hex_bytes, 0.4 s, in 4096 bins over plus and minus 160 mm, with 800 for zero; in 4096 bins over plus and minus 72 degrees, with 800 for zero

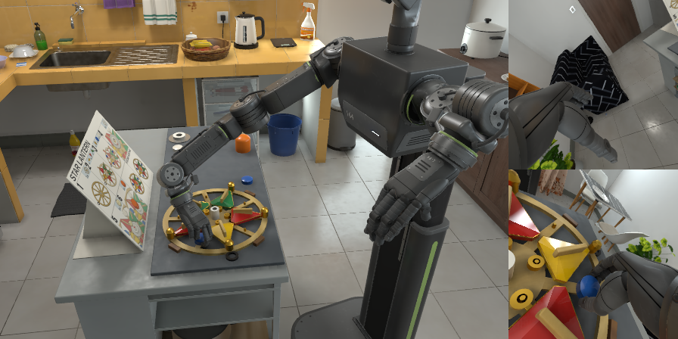R -155 800 932, 0 100 0, 72 0 -69, 30, tips 14 17 104, 19 60 105, 4 59 104, -9 36 47, -18 35 43. L 216 404 505, 0 100 0, 93 0 36, 81, tips 13 10 103, 18 -89 104, 3 -90 105, -11 -90 102, -24 -88 86. Base. Camera 830, 0 52 85, 100 0 0

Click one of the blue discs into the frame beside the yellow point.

7EF7F87A480080080091B7E96B88638018C58287FA8AB82B8008008008008008008017F3803800800800000800800800800800800800800800800800800800800800800800800
